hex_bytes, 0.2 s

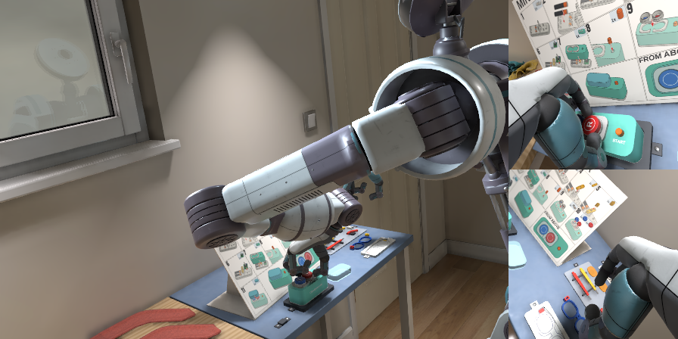R 310 560 1581, 0 100 0, -97 0 23, 21, tips 24 29 133, 25 86 135, 9 54 92. L 66 673 1289, -3 100 0, 99 3 -11, 16, tips 24 -32 133, 26 -83 136, 9 -54 93. Base. Camera 740, -3 24 97, 99 14 0

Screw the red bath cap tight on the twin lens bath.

800800800800800800D478008008008008008008008008008008008007ED7F088FE4D8017F18017FC7F4801800800800800800800
